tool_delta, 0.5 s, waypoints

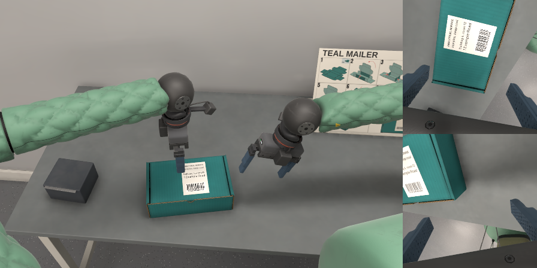R 158 758 572, -33 94 -4, 94 34 10, 110. L -68 706 600, -1 100 2, 10 3 -99, 110. Base. Camera 933, -1 73 68, 100 1 0

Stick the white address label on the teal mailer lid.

done
